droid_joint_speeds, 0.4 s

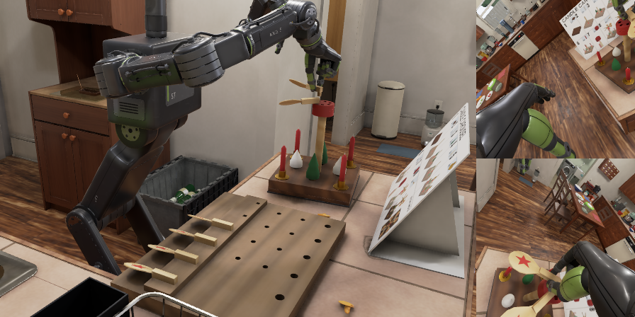R joints 105 20 -79 82 103 -68 1, 502 46 285, -1 6 -100, 43 90 5, 1, tips 15 34 124, 16 56 126, 6 45 63, -10 43 56, -22 42 50. L joints 120 83 -71 125 96 -100 42, 340 341 321, 0 0 -100, -100 0 0, 96, tips 15 12 123, 21 -106 124, 4 -106 125, -13 -107 122, -28 -104 102. Torso joints 459. Base. Camera 813 -1186 563, -37 85 -37, 91 41 3

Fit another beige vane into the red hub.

[-0.03, 0.03, -0.01, 0.09, -0.05, 0.06, 0.05, 1.00, 0.000, 0.000, 0.000, 0.000, 0.000, 0.000, 0.000, 0.000, 0.000, 0.000, 0.000, 0.000, 0.000, 0.000, 0.000, 0.00, 0.00, 0.00, 0.00, 0.00, 0.00, 0.00, 0.00, 0.000, 0.000, 0.000, 0.000, 0.000, 0.000, 0.000, 0.000, 0.000, 0.000, 0.000, 0.000, 0.000, 0.000, 0.000, 0.000, 0.000, 0.000, 0.000]
